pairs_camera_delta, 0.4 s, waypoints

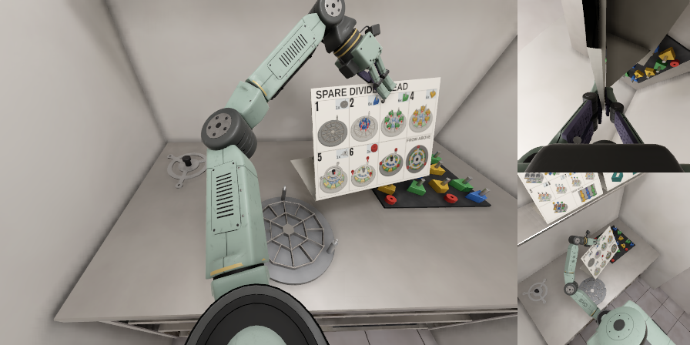R 345 -229 475, 78 56 28, -21 -20 96, 3. Base. Camera 508, 0 -73 -68

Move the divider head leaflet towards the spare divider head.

position x=-147 y=-46 z=+49 rotation rx=+0.1 ry=-5.4 rz=-5.1 grip=-3
